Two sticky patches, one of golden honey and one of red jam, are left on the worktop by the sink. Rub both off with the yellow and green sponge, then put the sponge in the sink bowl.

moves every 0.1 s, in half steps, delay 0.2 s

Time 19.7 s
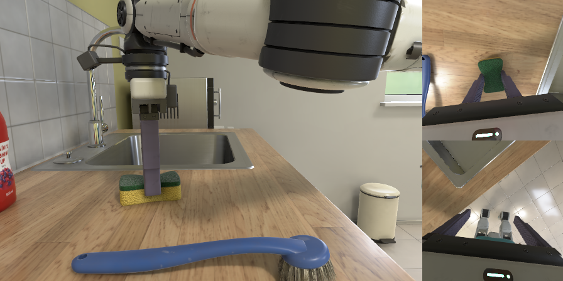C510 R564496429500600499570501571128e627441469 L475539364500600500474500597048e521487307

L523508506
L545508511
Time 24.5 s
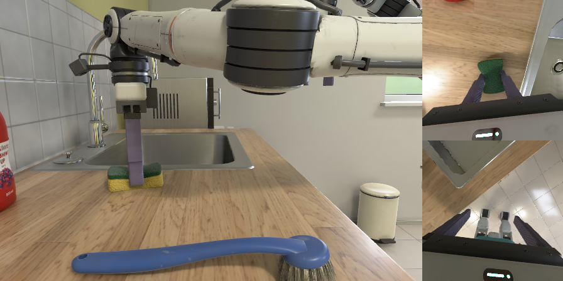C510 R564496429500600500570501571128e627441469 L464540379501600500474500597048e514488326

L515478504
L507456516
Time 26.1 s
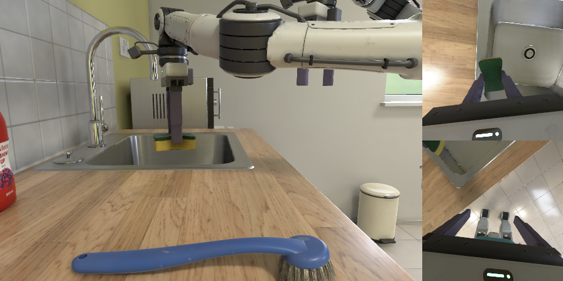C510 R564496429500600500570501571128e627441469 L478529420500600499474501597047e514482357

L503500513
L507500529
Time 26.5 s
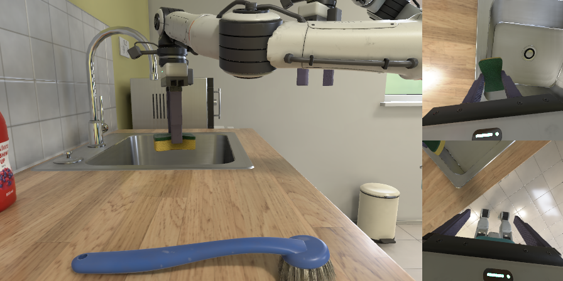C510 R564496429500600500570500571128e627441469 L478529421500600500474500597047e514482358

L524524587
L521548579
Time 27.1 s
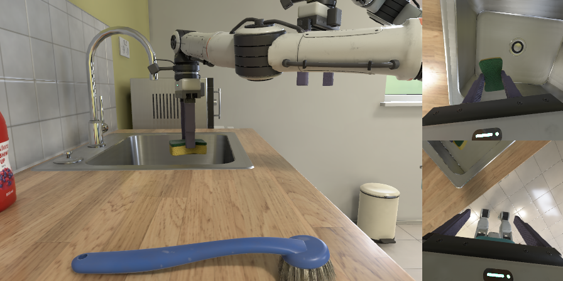C510 R564496429500600500570501571128e627441469 L484539442501600499474501597047e521484378

L500608500
L500604500
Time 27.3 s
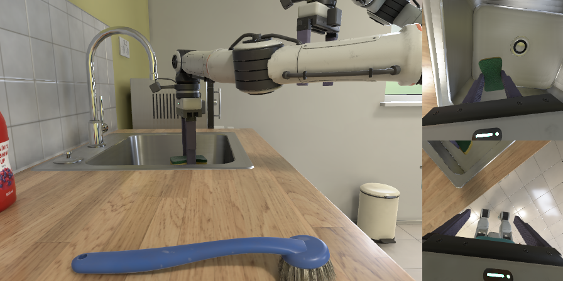C510 R564496429500600500570500571128e627441469 L484551442500600499474501597047e520490377

L502590501
L500572500
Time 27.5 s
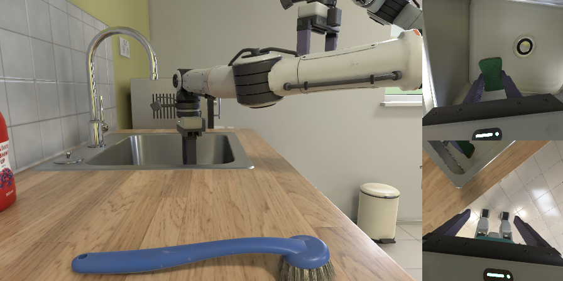C510 R564496429500600500570501571128e627441469 L484563442500600499474501597047e521496377

L499550502
L500532500
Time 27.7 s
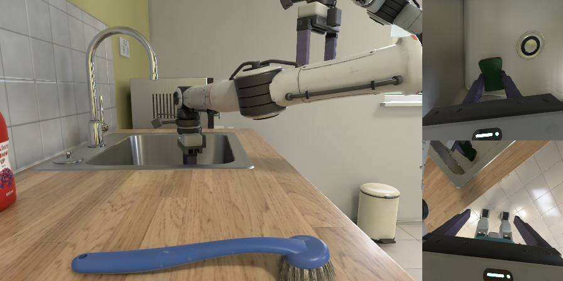C510 R564496429500600500570501571128e627441469 L484573442501600499474501597047e522500378

L498514499
L498506499
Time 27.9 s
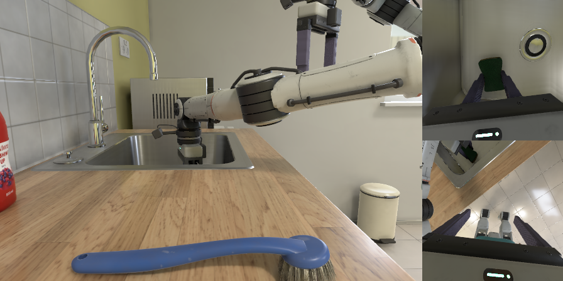C510 R564496429500600500570501571128e627441469 L484579442501600499474501597047e523503379

hold
hold
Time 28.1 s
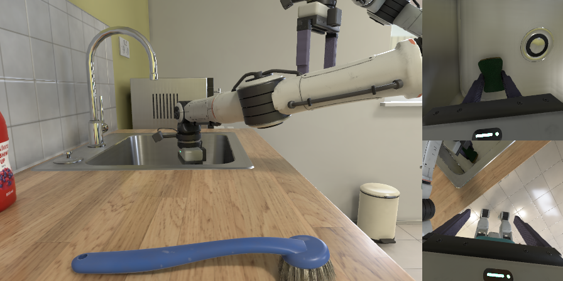C510 R564496429500600500570501571128e627441469 L484581442500600500474500597048e524504379

L500502500500500500540
L500502500500500500540
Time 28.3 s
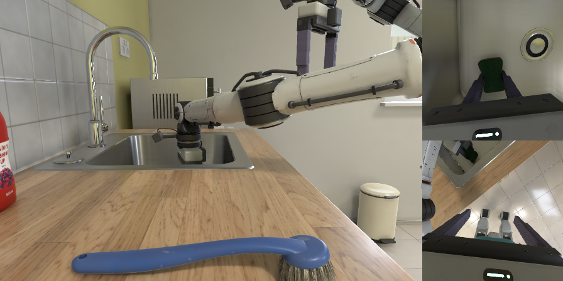C510 R564496429500600500570501571128e627441469 L484581442500600500474500597048e524504380

L500502500500500500540
L501502498500500500540
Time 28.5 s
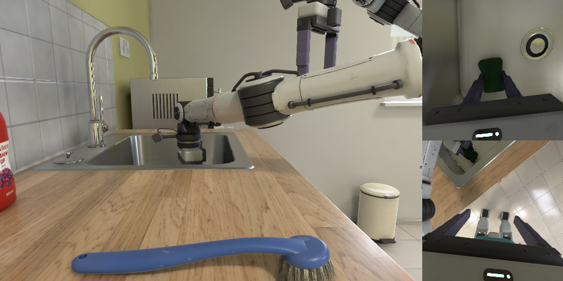C510 R564496429500600500570501571128e627441469 L484581442500600500474500597048e524504380

L501502498500500500540
L500502500500500500520
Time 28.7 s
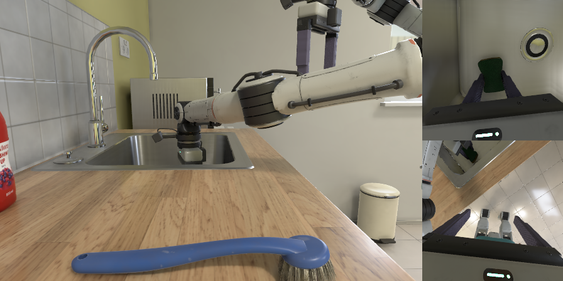C510 R564496429500600500570501571128e627441469 L484581442500600500474500597048e524504380

hold
hold
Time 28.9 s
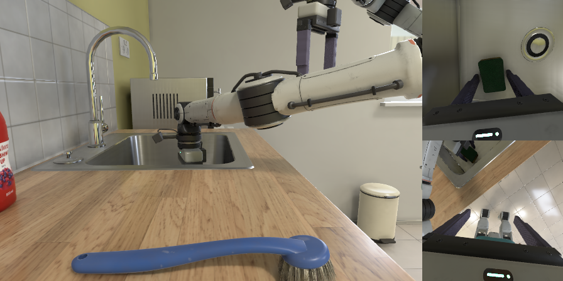C510 R564496429500600500570501571128e627441469 L484581442500600500474500597088e523504379

L500496500
L500486500
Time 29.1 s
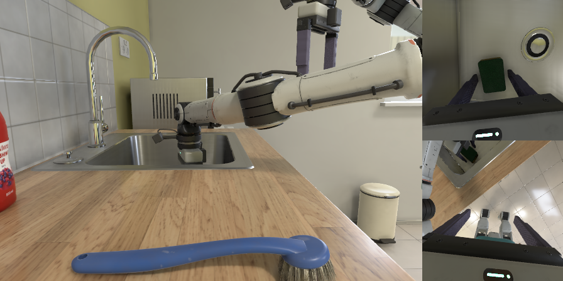C510 R564496429500600500570501571128e627441469 L484581442500600500474500597088e524504379

L500472500
L500446500
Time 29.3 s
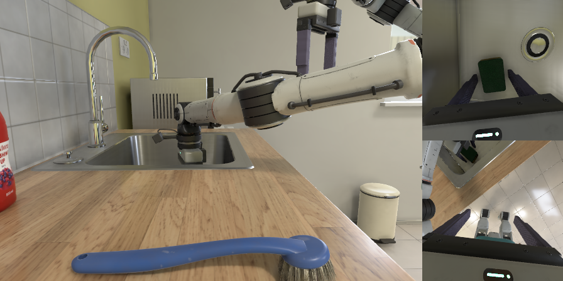C510 R564496429500600500570501571128e627441469 L484581442500600500474500597089e523504379

L500422500
L500406500
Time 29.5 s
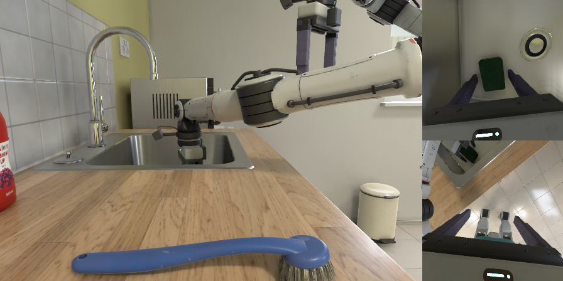C510 R564496429500600500570501571128e627441469 L484578442500600500474500597089e523503378

L498398499
L500394500
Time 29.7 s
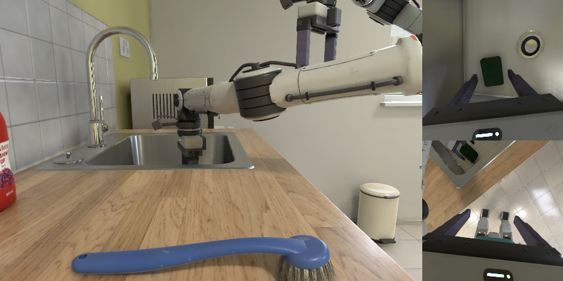C510 R564496429500600500570501571128e627441469 L484570442500600500474500597089e521499377

L500394500
L500394500
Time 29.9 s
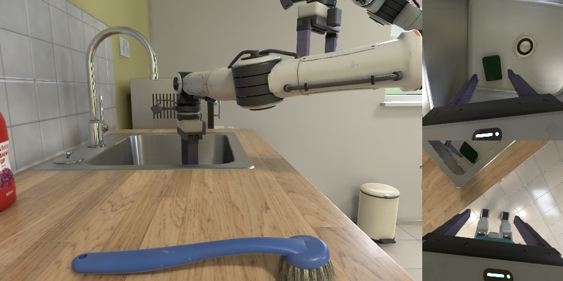C510 R564496429500600500570501571128e627441469 L484559442500600500474500597089e520494376

L504396498
L518402484
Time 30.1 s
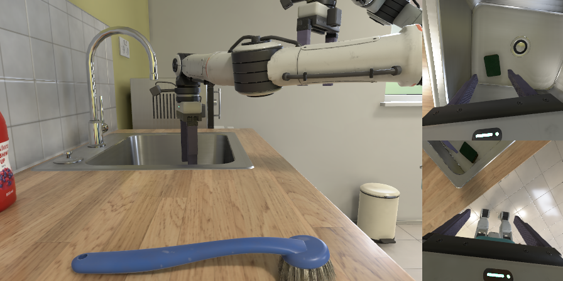C510 R564496429500600500570501571128e627441469 L484547442500600500474500597089e520488377

L534412468
L545434454e477476437
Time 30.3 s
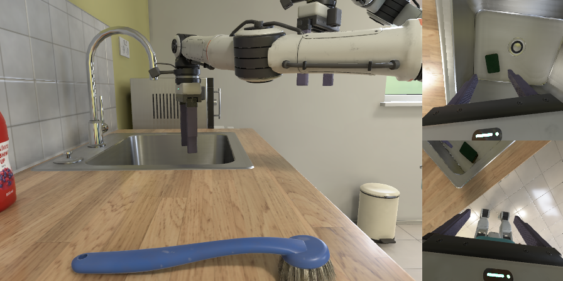C510 R564496429500600499570501571128e627441469 L485533442500600500474500597089e520480376

L551456451e478472433
L540476461e486472445
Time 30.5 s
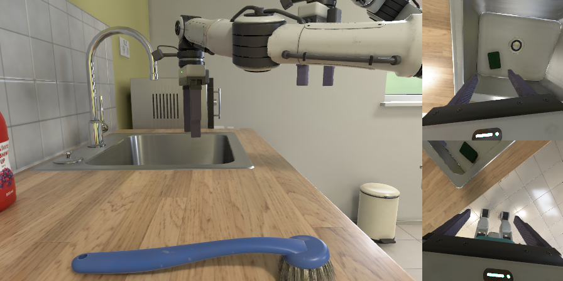C510 R564496429500600499570501571128e627441469 L489524438500600500474500597089e517477370

L526488475e494478464
L515498489e498488480
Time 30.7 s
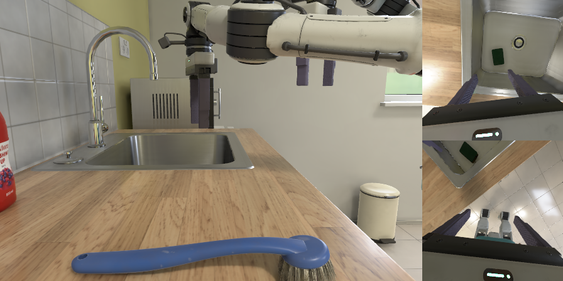C510 R564496429500600499570501571128e627441469 L494520433499600500474500597089e516474363

L505500497
hold
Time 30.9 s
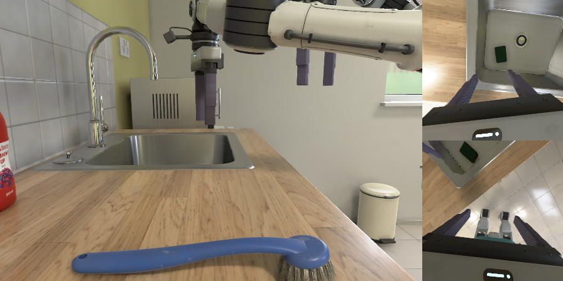C510 R564496429500600499570501571128e627441469 L496518430499600500474500597089e515472361

hold
hold
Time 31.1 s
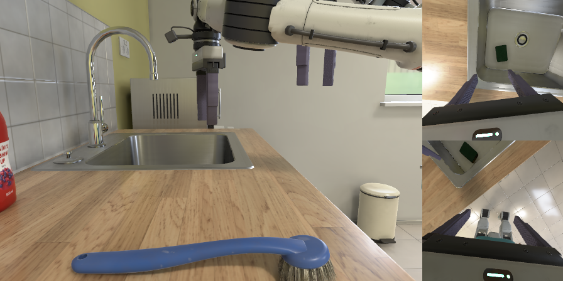C510 R564496429500600500570501571128e627441469 L497518430500600500474500597089e516472361

hold
hold
